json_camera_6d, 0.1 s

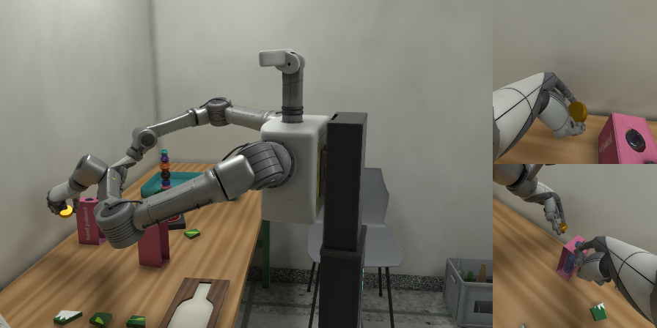R -468 115 1708, 7 100 -3, -99 7 -9, 0, tips 27 85 102, 31 119 131, 5 44 70, -11 40 64. L -621 159 1597, -11 70 70, 96 -12 26, 27, tips 14 -20 134, 17 -78 135, 7 -49 68, -11 -47 60. Base. Camera 1494, -1 -97 -26
{"right": {"position": [-0.468, 0.115, 1.708], "rotation": [0.087, -0.033, -0.996, -0.994, 0.070, -0.089], "gripper": 0.000, "thumb": [0.027, 0.085, 0.102], "index": [0.031, 0.119, 0.131], "middle": [0.005, 0.044, 0.070], "ring": [-0.011, 0.040, 0.064]}, "left": {"position": [-0.621, 0.159, 1.597], "rotation": [-0.267, -0.702, 0.661, 0.958, -0.116, 0.263], "gripper": 0.027, "thumb": [0.014, -0.020, 0.134], "index": [0.017, -0.078, 0.135], "middle": [0.007, -0.049, 0.068], "ring": [-0.011, -0.047, 0.060]}, "base": [0.000, 0.000, 0.000]}

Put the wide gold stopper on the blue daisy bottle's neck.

{"right": {"position": [-0.468, 0.116, 1.709], "rotation": [0.084, -0.032, -0.996, -0.993, 0.076, -0.087], "gripper": 0.000, "thumb": [0.027, 0.085, 0.102], "index": [0.029, 0.117, 0.132], "middle": [0.006, 0.044, 0.070], "ring": [-0.011, 0.041, 0.064]}, "left": {"position": [-0.611, 0.140, 1.603], "rotation": [-0.131, -0.672, 0.729, 0.990, -0.050, 0.132], "gripper": 0.012, "thumb": [0.015, -0.040, 0.130], "index": [0.018, -0.060, 0.131], "middle": [0.007, -0.048, 0.068], "ring": [-0.011, -0.046, 0.061]}, "base": [0.000, 0.000, 0.000]}
